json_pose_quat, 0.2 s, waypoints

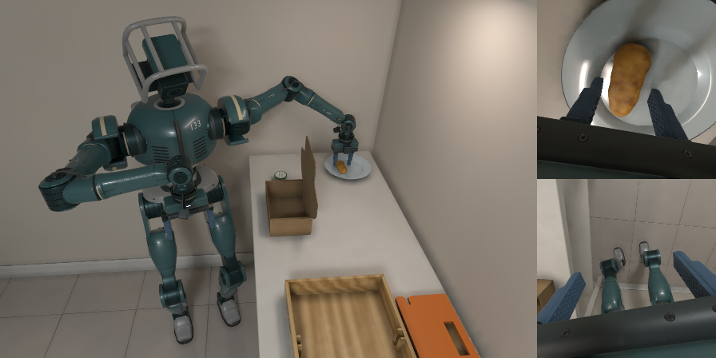R 414 -41 1071, 0 0 -100, 0 -100 0, 110. L 17 731 853, 0 -1 -100, 26 97 -1, 56. Base. Camera 1213 -122 1825, -74 30 -60, 38 93 0
{"right": {"position": [0.414, -0.041, 1.071], "rotation": [0.000, -1.000, 0.000, 0.000], "gripper": 0.110}, "left": {"position": [0.017, 0.731, 0.853], "rotation": [0.000, 0.129, 0.992, -0.007], "gripper": 0.056}, "base": [0.000, 0.000, 0.000]}

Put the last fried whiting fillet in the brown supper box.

{"left": {"position": [0.017, 0.732, 0.842], "rotation": [0.000, 0.129, 0.992, -0.006]}}
